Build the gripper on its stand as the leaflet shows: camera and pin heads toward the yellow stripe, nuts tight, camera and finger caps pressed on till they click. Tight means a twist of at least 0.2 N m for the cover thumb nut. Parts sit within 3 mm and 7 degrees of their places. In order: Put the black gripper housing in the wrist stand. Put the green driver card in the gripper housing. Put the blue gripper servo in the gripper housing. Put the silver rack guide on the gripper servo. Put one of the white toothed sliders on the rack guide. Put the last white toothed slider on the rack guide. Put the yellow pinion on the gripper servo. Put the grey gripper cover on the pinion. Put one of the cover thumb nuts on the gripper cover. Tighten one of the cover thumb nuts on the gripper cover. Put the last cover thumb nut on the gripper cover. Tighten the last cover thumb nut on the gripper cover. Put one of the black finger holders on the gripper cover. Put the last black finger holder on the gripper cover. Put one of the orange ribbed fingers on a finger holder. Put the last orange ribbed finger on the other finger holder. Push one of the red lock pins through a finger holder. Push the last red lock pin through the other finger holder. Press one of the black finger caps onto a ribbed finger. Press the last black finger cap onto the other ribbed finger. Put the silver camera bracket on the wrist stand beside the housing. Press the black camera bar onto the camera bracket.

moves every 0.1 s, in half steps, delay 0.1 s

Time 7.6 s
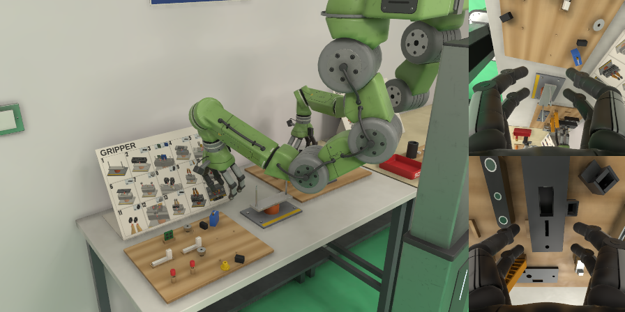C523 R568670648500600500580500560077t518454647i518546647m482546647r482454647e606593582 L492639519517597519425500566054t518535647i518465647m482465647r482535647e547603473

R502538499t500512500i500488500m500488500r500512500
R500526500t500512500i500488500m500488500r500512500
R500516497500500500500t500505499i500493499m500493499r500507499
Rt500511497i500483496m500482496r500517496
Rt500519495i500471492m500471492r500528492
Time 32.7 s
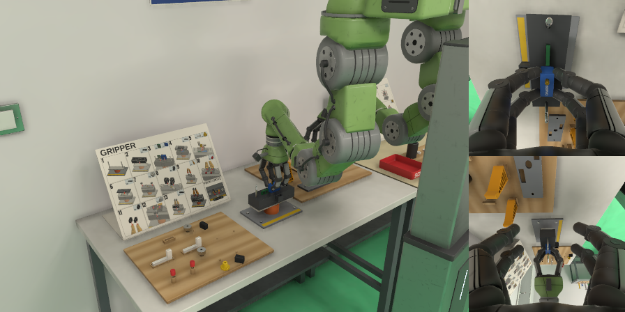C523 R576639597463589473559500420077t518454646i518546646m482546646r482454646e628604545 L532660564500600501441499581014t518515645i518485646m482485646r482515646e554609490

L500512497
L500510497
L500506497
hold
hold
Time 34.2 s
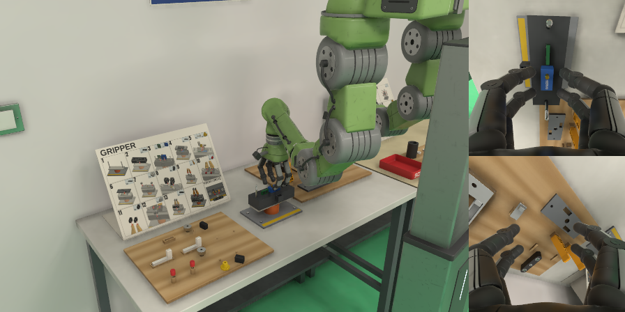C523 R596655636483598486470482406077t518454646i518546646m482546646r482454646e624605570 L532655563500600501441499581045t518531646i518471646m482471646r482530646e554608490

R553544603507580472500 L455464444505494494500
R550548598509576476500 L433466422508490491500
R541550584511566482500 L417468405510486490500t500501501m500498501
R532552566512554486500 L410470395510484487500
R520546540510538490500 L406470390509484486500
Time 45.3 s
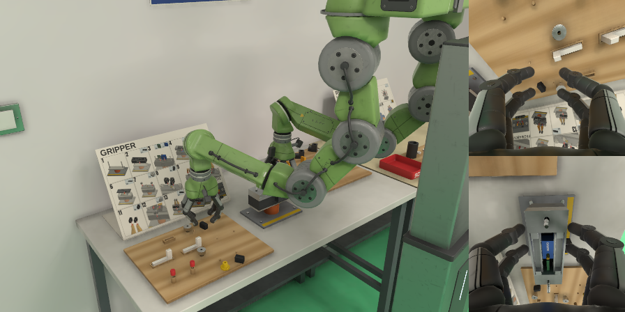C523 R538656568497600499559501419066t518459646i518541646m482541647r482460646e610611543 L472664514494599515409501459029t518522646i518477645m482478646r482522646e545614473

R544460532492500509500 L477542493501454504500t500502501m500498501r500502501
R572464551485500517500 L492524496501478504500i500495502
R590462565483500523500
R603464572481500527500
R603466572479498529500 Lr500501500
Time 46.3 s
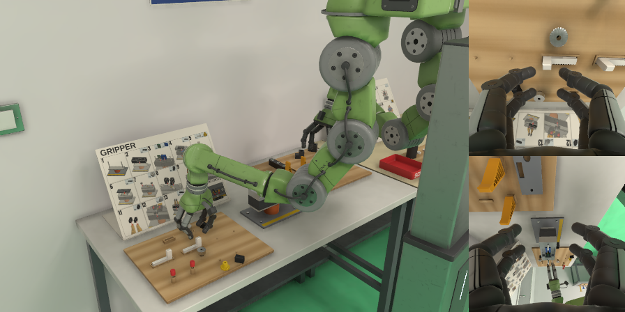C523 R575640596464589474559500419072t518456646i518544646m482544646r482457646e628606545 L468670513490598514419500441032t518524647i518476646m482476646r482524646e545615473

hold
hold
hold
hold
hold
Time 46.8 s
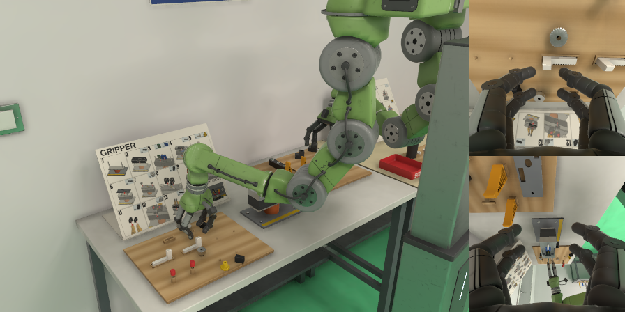C523 R576639596463589473559500419072t518456646i518544646m482544646r482457646e628606545 L469670513489598514419500441032t518524647i518476646m482476646r482524646e545615473

L502512499t500495500i500505500m500505500r500495500
L502524499
L502528499500498500500t500495500i500505500m500505500
L502522499t500495500i500505500m500505500r500495500
L502512499500500500500t500495500i500505500m500505500r500495500
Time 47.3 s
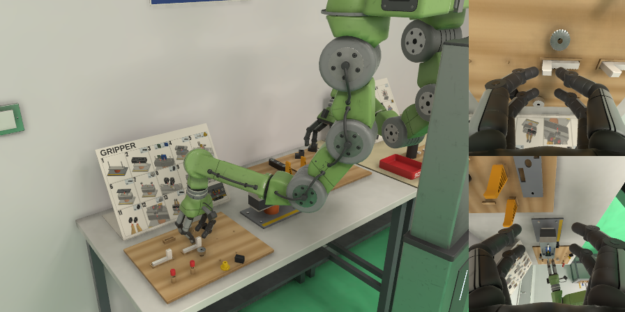C523 R576639596463589473559500419072t518456646i518544646m482544646r482457646e628606545 L468675513489599514420500440020t518518647i518482647m482482647r482519646e546616473

Lt500495500i500505500m500505500r500495500
Lt500495500i500505500m500505500r500495500
Lt500495500i500505500m500505500r500495500
Lt500499500i500501500m500505500r500495500
Lt500500499i500500499m500505500r500495500
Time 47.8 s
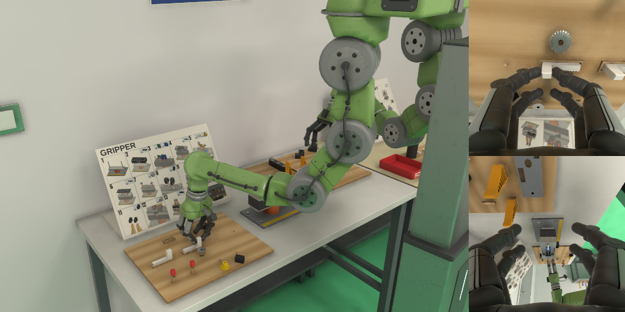C523 R576639596463589473559500419072t518456646i518544646m482544646r482457646e628606545 L469675513490599514420500441011t518513647i518486647m482489647r482512647e545616473

Li500500499m500505500r500495500
Lm500505500r500495500
Li500501500m500501500r500499500
Lt500493498i500510497m500508496r500492496
Lt500487495i500519492m500516491r500484491
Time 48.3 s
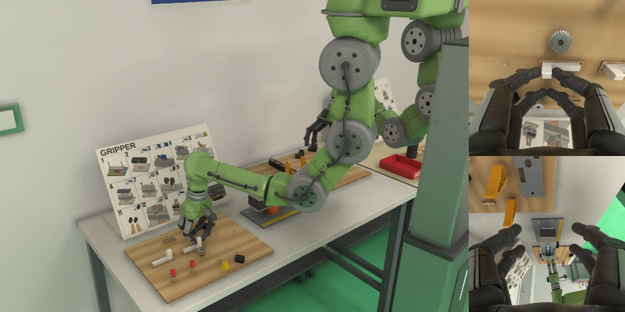C523 R576639596463589473559500419072t518456646i518544646m482544646r482457646e628606545 L469676513490599514420500441011t518513646i518486647m482494647r482507646e546616473

Lt500484493i500523489m500521488r500479488
hold
Lt500484493i500522489m500520489r500480489
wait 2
L503482500
L509462506
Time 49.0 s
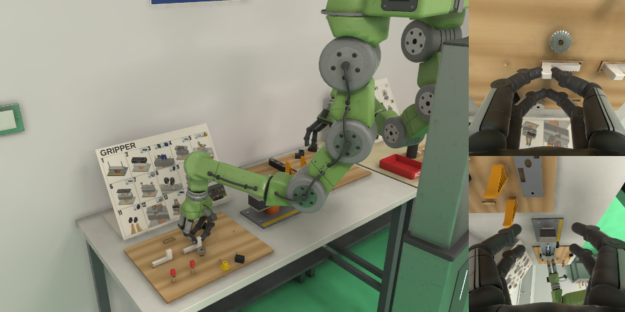C523 R576639596463589473559500419072t518456646i518544646m482544646r482457646e628606545 L469674513490599514420500441008t518511646i518487646m482495645r482505645e546616473

L527446519
L549442535
R504498499 L570436552
L585434566
L594440574
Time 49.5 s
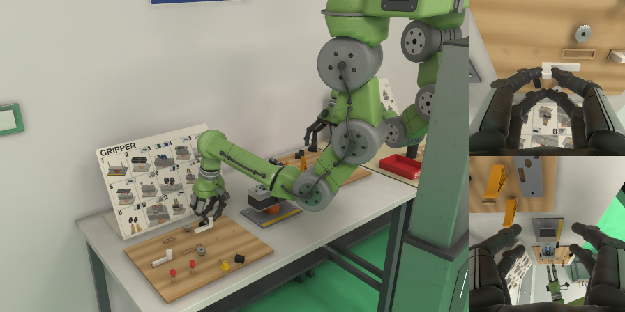C523 R576639596463589473559500419072t518456646i518544646m482544646r482457646e628606545 L482659523489598514420499440008t518511646i518487646m482495645r482505645e551615473

L599448578
L603456580
L605462581
L605466581
L605470581
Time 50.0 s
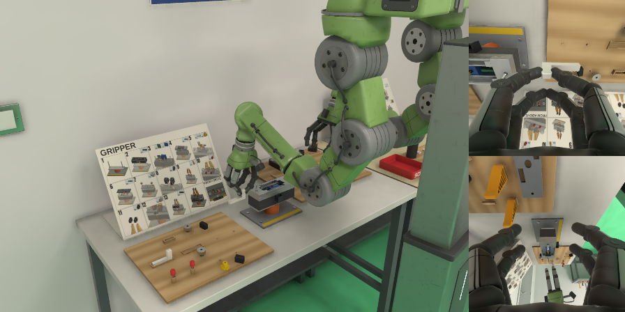C523 R576639596463589473559500419072t518456646i518544646m482544646r482457646e628606545 L508648544489598513420499440008t518511646i518487646m482495645r482505645e555613475

L606474583
L603482580
L592494571
L576506557
L551520537
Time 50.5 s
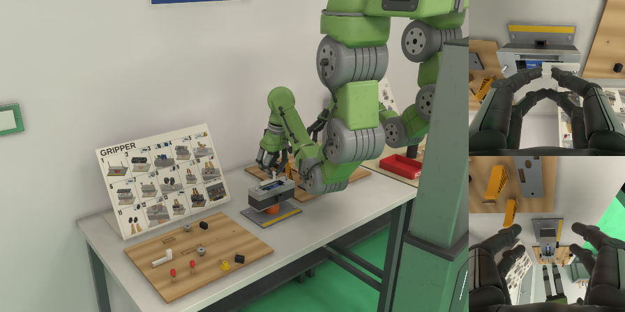C523 R576639596463589473559500419072t518456646i518544646m482544646r482457646e628606545 L532645563489598513420499440008t518511646i518487646m482495645r482505645e557612485

L526528518
L509520506
hold
L500500497
hold
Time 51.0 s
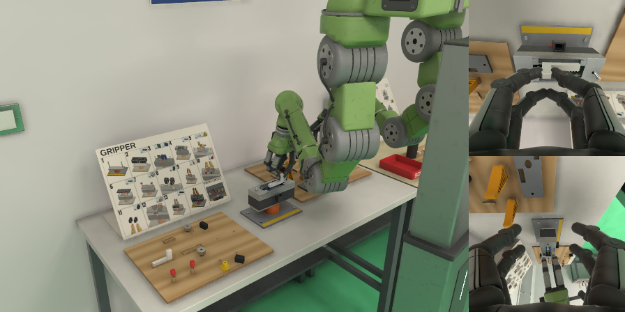C523 R576639596463589473559500419072t518456646i518544646m482544646r482457646e628606545 L535649565490599514420500441008t518511646i518487646m482495645r482505645e557613486

hold
L502504499501500502500
L502508499502498503500
L500510497502498503500
L500512497
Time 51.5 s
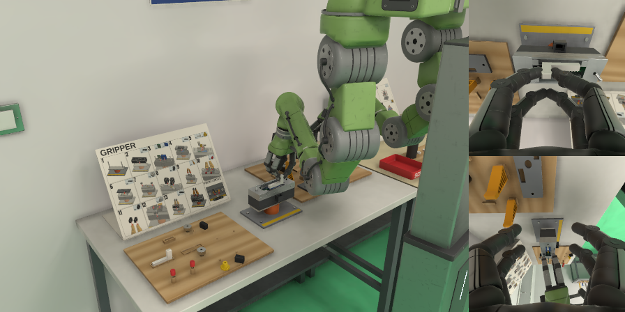C523 R576639596463589473559500419072t518456646i518544646m482544646r482457646e628606545 L535651566488598515420499440008t518511646i518487646m482495645r482505645e558613485

L500512497
L500510497
L500510497
L500512497
L500508497
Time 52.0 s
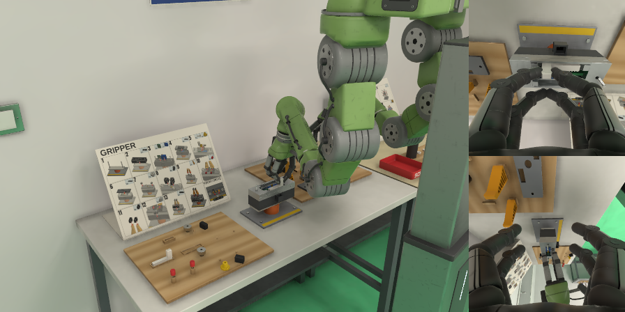C523 R576639596463589473559500419072t518456646i518544646m482544646r482457646e628606545 L535654565488598515420499440008t518511646i518487646m482495645r482505645e558614484

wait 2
Lt500492496i500512495m500511495r500489495
Lt500501500i500501500m500501500r500499500
Li500499500m500499500r500501500
Lt500501500i500499500m500499500r500501500
Lt500502500i500498500m500498500r500502500
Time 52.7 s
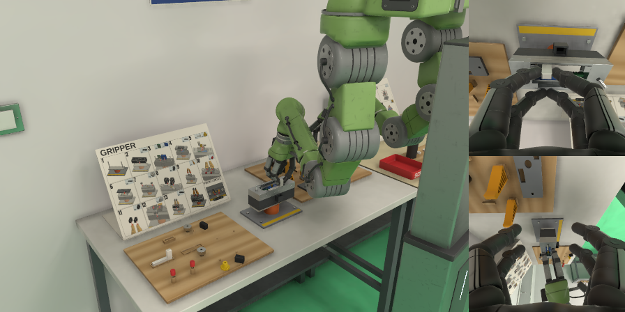C523 R576639596463589473559500419072t518456646i518544646m482544646r482457646e628606545 L535654565488598515420499440012t518513647i518485647m482493646r482507646e558614484

L500496497t500503500i500498500m500498500r500502500
L500478497t500508500i500491500m500488500r500511500
L498456497t500510500i500489500m500485500r500515500
L483444485t500507500i500493500m500486500
L465442471i500498500r500508501
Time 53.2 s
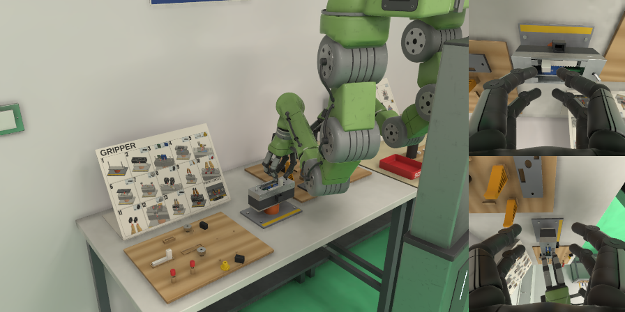C523 R576639596463589473559500419072t518456646i518544646m482544646r482457646e628606545 L534647565488598515420499440032t518523647i518475647m482479646r482520646e557613484

L437454447t500501500
L414470430
L398490419r500501500
L392504414
L392516414
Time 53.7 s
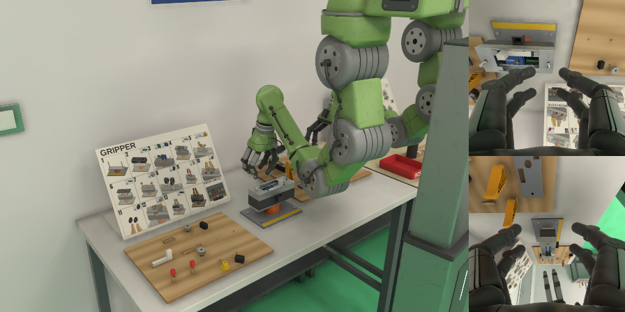C523 R576639596463589473559500419072t518456646i518544646m482544646r482457646e628606545 L513641548489598515420500440033t518524647i518476647m482476646r482524647e555611477

L395522414498502501500e490498480
L396528416e485498487
L396532416498500501500e480502493
L396536416e473504498
L396538416e467502500
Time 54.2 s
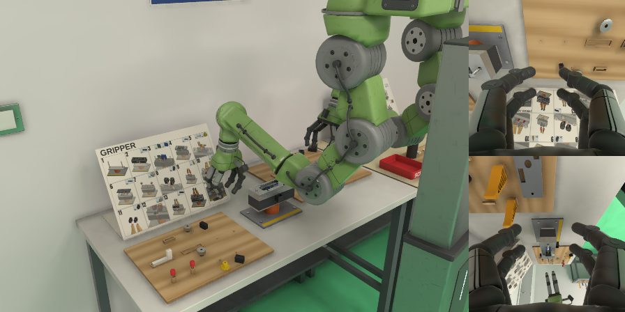C523 R576639596463589473559500419072t518456646i518544646m482544646r482457646e628606545 L486648527490598515419500441033t518524647i518476647m482476646r482524647e550612474

L396538416498500501500e460498500
L396538416
L399542416
L402546421
L415550431
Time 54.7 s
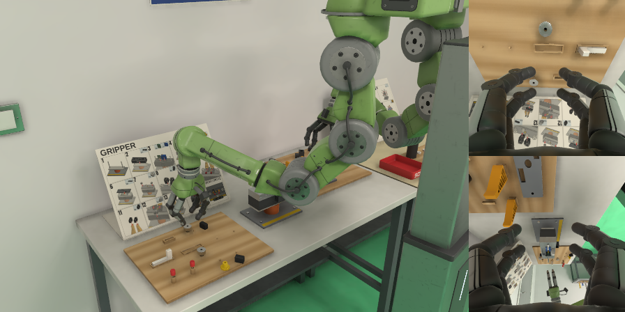C523 R576639596463589473559500419072t518456646i518544646m482544646r482457646e628606545 L459659507490598515419501441032t518524647i518476647m482476646r482524647e538611474

L429550443
L457548463
L480540480
L495524494
hold
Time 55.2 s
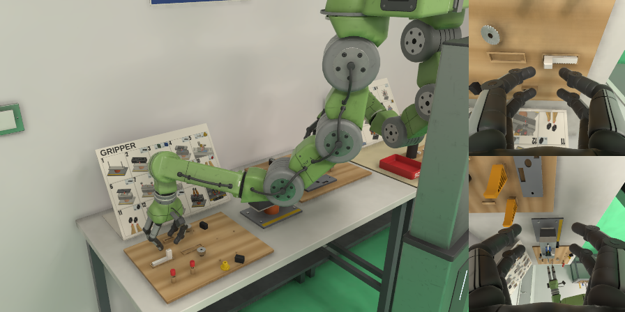C523 R576639596463589473559500419072t518456646i518544646m482544646r482457646e628606545 L448670498490598514419500441032t518524647i518476647m482476646r482524647e530611473

L503500500
R502500499 L503500500500500500500
L502500499
hold
L502500499t500497500i500503500m500502500r500497500
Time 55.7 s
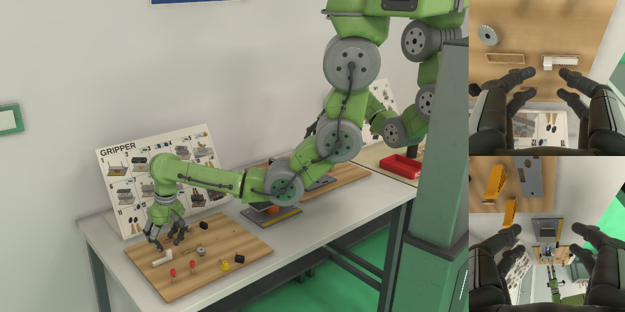C523 R576639596463589473559500419072t518456646i518544646m482544646r482457646e628606545 L449670498490598514419500441032t518524647i518476647m482476646r482524647e530611473

L502510499t500495500i500505500m500504500r500495500
L502522499498498501500t500495500i500505500r500495500
L502526499t500495500i500505500m500504501r500495500
L500522500t500495500i500505500m500504501r500495500
L500510500t500495500i500505500m500504500r500495500
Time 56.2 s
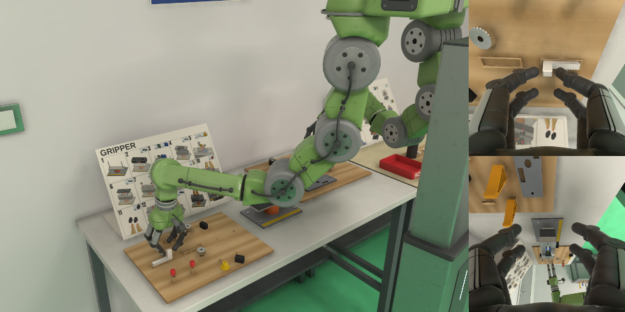C523 R576639596463589473559500419072t518456646i518544646m482544646r482457646e628606545 L448675498489599513420499440018t518517647i518482647m482481647r482518647e530611473

Lt500495500i500505500m500506500r500495500
Lt500495500i500505500m500506500r500495500
Lt500497500i500505500m500505500r500495500
Lt500500499i500500499m500506500r500495500
Lm500506500r500494500
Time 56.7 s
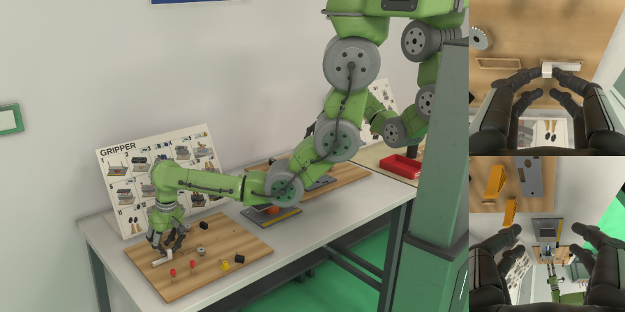C523 R576639596463589473559500419072t518456646i518544646m482544646r482457646e628606545 L448676498489598514420499440012t518513647i518486647m482488647r482510647e530611473

Lm500506500r500494500
Lm500506500
Lt500494498i500509497m500508496r500493496
L502498499t500489495i500517493m500516491r500485491
Lt500484493i500523490m500521487r500479487
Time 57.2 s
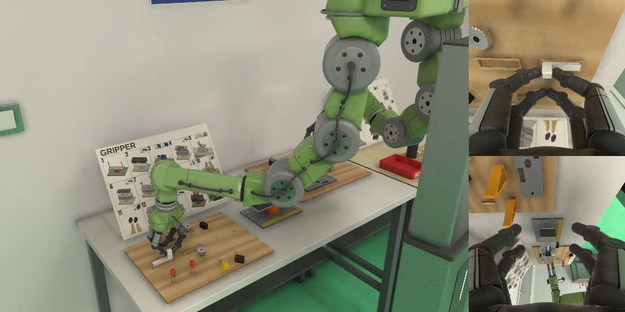C523 R576639596463589473559500419072t518456646i518544646m482544646r482457646e628606545 L448676498489598514420499440010t518512646i518487646m482494646r482506646e531611473

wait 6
L503498500
hold
hold
hold
L506482501500502500500
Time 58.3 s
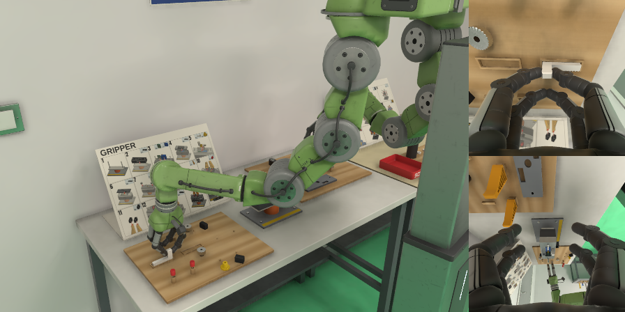C523 R576639596463589473559500419072t518456646i518544646m482544646r482457646e628606545 L448676499489598514420499440008t518512646i518487646m482495646r482505645e531611473

L511464504500506500500
L527454519496524501500
L549456538491546502500
L569452558487572502500
L585448569485592504500
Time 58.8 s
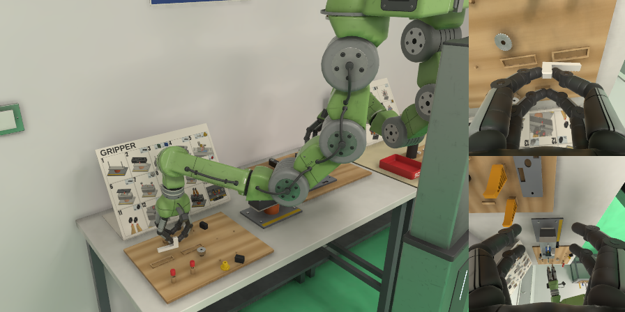C523 R576639596463589473559500419072t518456646i518544646m482544646r482457646e628606545 L457666505491599511406495467008t518512646i518487646m482495646r482505645e536611474

L590448572484602502500
L590452572484606499500
L586456570486606498500
L584458567486606495500
L582460565488606494500
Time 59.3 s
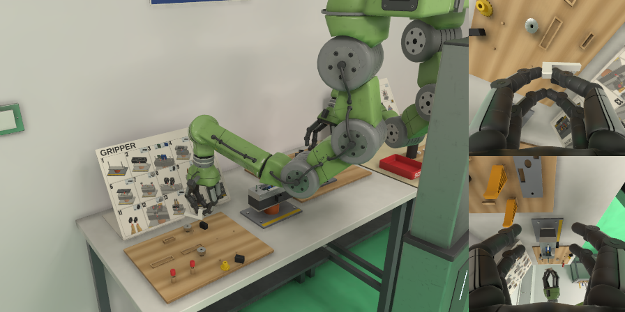C523 R576639596463589473559500419072t518456646i518544646m482544646r482457646e628606545 L480654523497600503416496555008t518512646i518487646m482495646r482505645e544607478

L581460567491608492500
L584462567492606489500
L584464567492606489500
L586468567495606486500
L589472571496604485500
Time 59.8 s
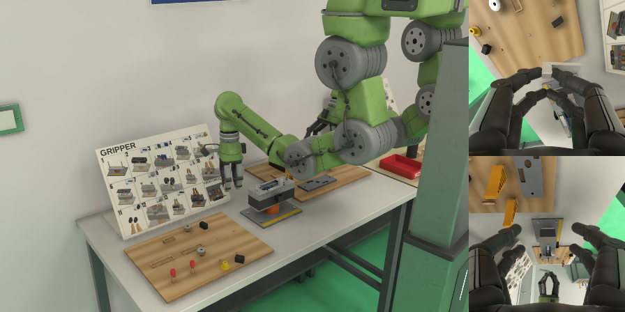C523 R576639596463589473559500419072t518456646i518544646m482544646r482457646e628606545 L501644540503600494496506600008t518512646i518487646m482495646r482505645e546598485

L591478574498604484500
L593488575499600483500
L586506567499590483500
L572524555502574486500
L547536535502552489500
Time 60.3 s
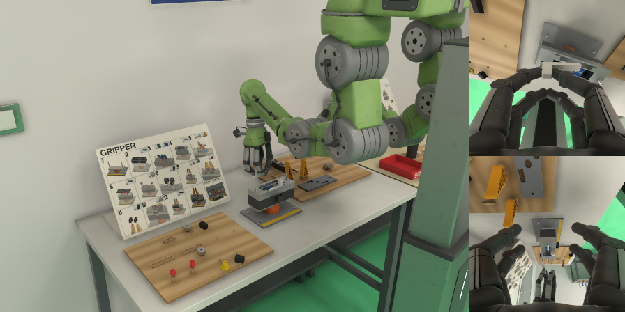C523 R576640596463589473559500419072t518456646i518544646m482544646r482457646e628606545 L523644558509599487571503571008t518512646i518487646m482495646r482505645e548591496

L522538516504532492500
L505524504504514495500
L500510497
hold
hold
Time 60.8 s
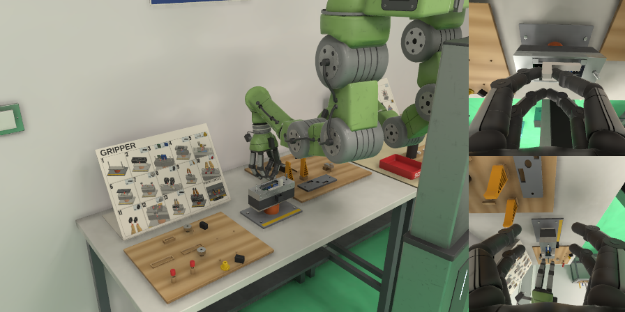C523 R576639596463589473559500419072t518456646i518544646m482544646r482457646e628606545 L526649560511598486580500559008t518512646i518487646m482495646r482505645e549592497

hold
hold
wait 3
L500502497501500502500
L500506497504500502500
L502510496504500502500
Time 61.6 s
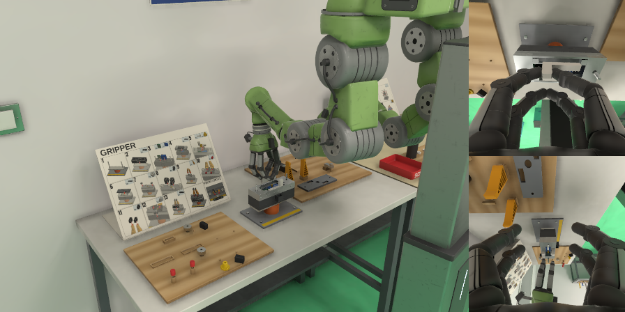C523 R576639596463589473559500419072t518456646i518544646m482544646r482457646e628606545 L526650560510599487580500560008t518512646i518487646m482495646r482505645e549593496

L502510496505500504500
L502510496
L500512497
L500510497
L502510499
